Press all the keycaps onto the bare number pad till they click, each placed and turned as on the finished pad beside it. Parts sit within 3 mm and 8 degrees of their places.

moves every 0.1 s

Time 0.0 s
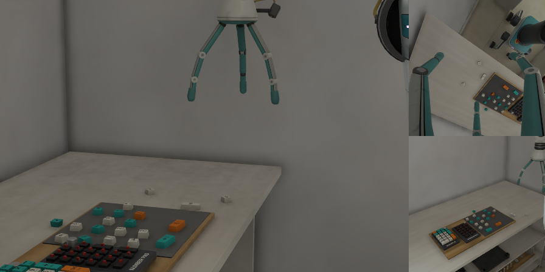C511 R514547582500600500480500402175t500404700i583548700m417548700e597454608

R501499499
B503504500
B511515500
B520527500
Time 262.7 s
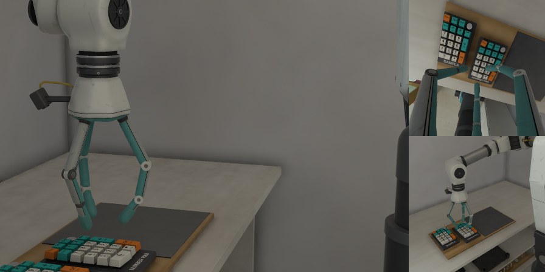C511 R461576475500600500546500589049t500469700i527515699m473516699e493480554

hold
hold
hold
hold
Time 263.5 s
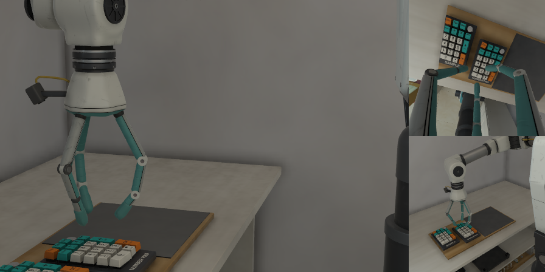C511 R460575474500600500546500589050t500469700i527515699m473516699e493479554

hold
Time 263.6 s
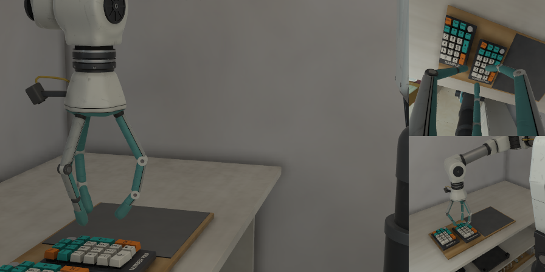C511 R460575474500600500546500589050t500469700i527515699m473516699e493479554

hold
hold
hold
hold
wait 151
done
